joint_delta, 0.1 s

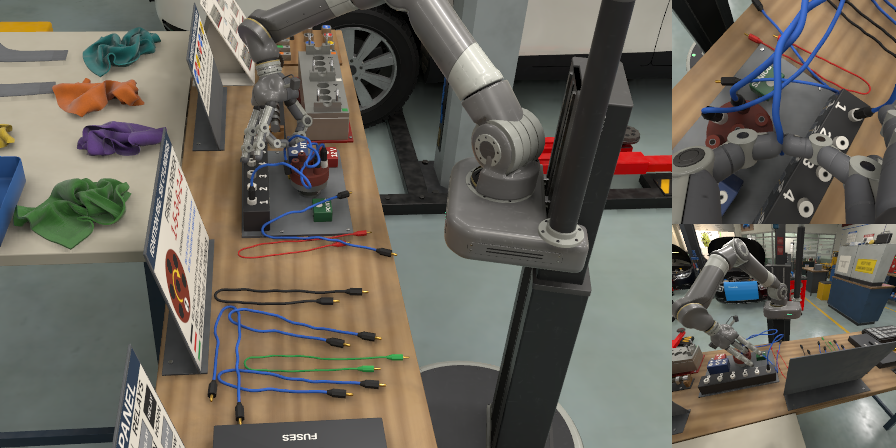R joints 41 47 28 79 -34 103 -96, 558 -144 151, -34 43 -84, 69 71 9, 0, tips 0 -14 157, 30 104 172, 0 7 159, -30 105 172. Torso joints 812. Base. Camera 198 1501 1171, 11 -79 -60, -99 -17 3

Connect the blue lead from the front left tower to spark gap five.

R496495500483489533488500t500515491i500495503m500477485r500497502 B500500500
